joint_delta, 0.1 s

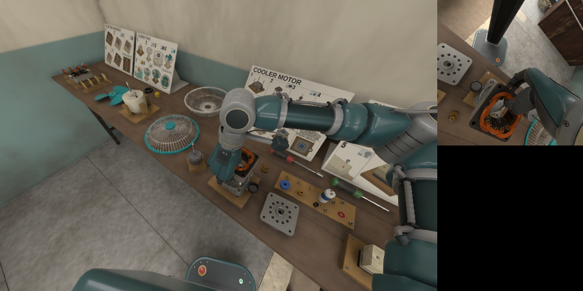R joints 95 25 -89 118 103 -85 -66, 380 22 155, 44 -14 -89, -82 35 -46, 21, tips 14 32 123, 23 68 125, 5 68 126, -10 43 56, -22 41 51. Torso joints 647. Base. Camera 131 14 564, 63 13 -76, 20 -98 0

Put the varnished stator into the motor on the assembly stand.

R497498494508484504509485t501530486i498481493m500480491r500500500l500500500 B500500500
